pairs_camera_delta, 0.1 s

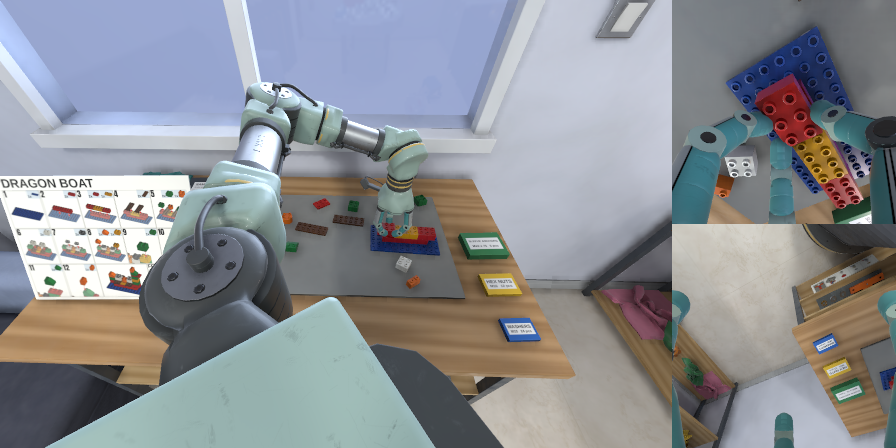R 424 164 157, 0 69 72, -51 -62 60, 142, tips 0 -82 147, 71 41 147, -71 41 147. L 148 12 742, 0 70 72, 10 -71 69, 27, tips 0 31 148, 12 -11 148, -13 -11 148. Base. Head 59 46. Camera 611, 0 -69 -72

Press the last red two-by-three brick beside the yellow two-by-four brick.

R: position x=+0 y=+0 z=+0 rotation rx=+0.0 ry=+0.1 rz=-0.1 index index_x=+0 index_y=+0 index_z=+0 | L: position x=+0 y=+0 z=+1 rotation rx=+0.1 ry=+0.0 rz=-0.1 grip=-15 thumb thumb_x=+0 thumb_y=-26 thumb_z=-11 index index_x=-8 index_y=+17 index_z=-8 middle middle_x=+9 middle_y=+18 middle_z=-8 | base forward=+0 left=+0 turn_left=+0.0
